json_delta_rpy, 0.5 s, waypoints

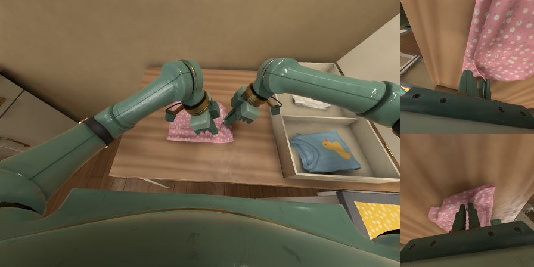R 436 -84 38, -10 42 -90, -100 -2 10, 8. L 378 -31 64, -9 -42 -90, 100 -2 -9, 0. Base. Head 3 64. Camera 168 4 459, 44 3 -90, 6 -100 0

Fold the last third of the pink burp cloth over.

{"right": {"position": {"x": 1.2, "y": -0.3, "z": 0.1}, "grip": 0.02}, "left": {"position": {"x": 0.0, "y": -0.1, "z": 0.0}}}
